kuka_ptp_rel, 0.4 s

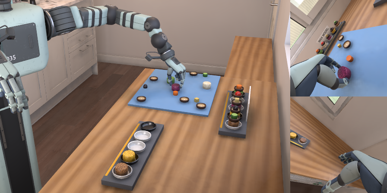R joints 150 43 51 109 64 -9 -28, 510 -234 285, 0 0 -100, 100 0 0, 81, tips 13 -10 103, 18 89 104, 3 90 105, -11 90 102. L joints 113 104 63 100 49 7 -90, 397 539 35, 0 -1 -100, -99 -13 0, 20, tips 12 -16 104, 13 -62 105, 5 -37 62, -9 -34 56. Torso joints 754. Base. Camera 1221 -558 639, -61 66 -43, 74 67 0

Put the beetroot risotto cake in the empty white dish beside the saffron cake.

L: GRIP(4.9)
L: SET_thumb({thumb_x 0.9, thumb_y -1.3, thumb_z 0.1})
L: SET_index({index_x 1.0, index_y 1.6, index_z -0.9})
L: SET_middle({middle_x 0.0, middle_y 0.2, middle_z -2.7})
L: SET_ring({ring_x 0.7, ring_y 0.0, ring_z -1.8})
